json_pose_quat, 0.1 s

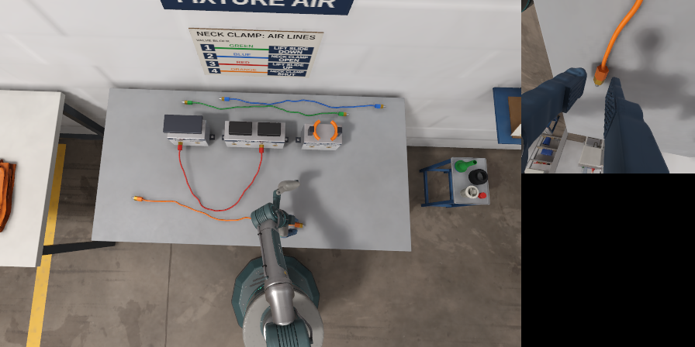R 415 -182 56, -19 -42 -89, 92 -40 -1, 28. Base. Camera 440 -49 1310, 16 -6 -99, -33 -94 0
{"arm": {"position": [0.415, -0.182, 0.056], "rotation": [0.126, 0.814, 0.532, -0.198], "gripper": 0.028}, "base": [0.000, 0.000, 0.000]}

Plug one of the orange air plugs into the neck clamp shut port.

{"arm": {"position": [0.411, -0.192, 0.041], "rotation": [0.125, 0.820, 0.524, -0.195]}}
